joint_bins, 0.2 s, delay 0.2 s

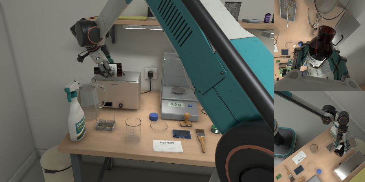R joints 7 51 120 -34 78 123, 821 -230 275, 14 -57 -81, 77 -44 45, 69. Torso joints 168. Camera 12 255 583, 71 -57 -41, -62 -78 2

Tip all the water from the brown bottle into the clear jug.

145 121 142 174 115 111 114 128
